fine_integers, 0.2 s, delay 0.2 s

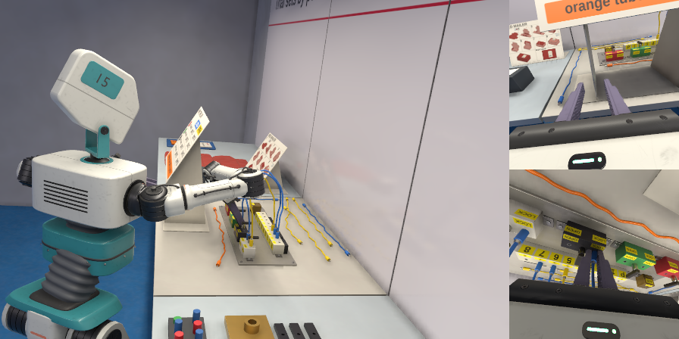R 547 -331 71, 40 -37 -84, 68 73 1, 13. L 669 168 93, 52 -82 -24, -84 -54 0, 44. Base. Camera -1082 -950 752, 91 33 -25, 36 -93 11
54681,-33063,7077,9458,24117,-2720,1268,66862,16818,9342,18368,-10053,14413,4371,0,0,0

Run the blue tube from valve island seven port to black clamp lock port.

54660,-33165,6185,9478,24323,-2646,0,67022,16756,9223,18387,-10051,14387,4371,-4,7,1
